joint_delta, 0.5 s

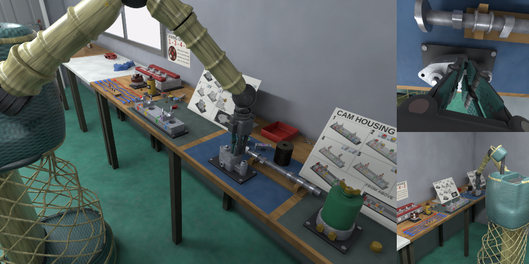R joints 131 16 -13 87 0 -42 159, 799 -490 92, 1 0 -100, 2 -100 1, 8. Torso joints 654. Base. Camera 276 -1153 641, 40 77 -49, 90 -45 2

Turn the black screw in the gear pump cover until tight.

R500500500502501501500515 B500500500
